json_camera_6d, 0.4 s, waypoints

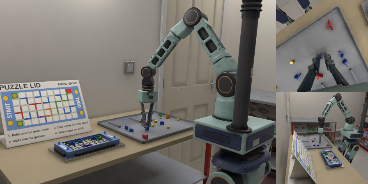R 47 170 1438, -3 98 17, -90 5 -43, 18. Base. Camera 459, 3 -99 -17
{"arm": {"position": [0.047, 0.170, 1.438], "rotation": [0.435, 0.166, -0.885, -0.900, 0.048, -0.433], "gripper": 0.018}, "base": [0.000, 0.000, 0.000]}

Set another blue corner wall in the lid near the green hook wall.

{"arm": {"position": [0.050, 0.187, 1.441], "rotation": [0.435, 0.165, -0.885, -0.900, 0.048, -0.433], "gripper": 0.018}, "base": [0.000, 0.000, 0.000]}
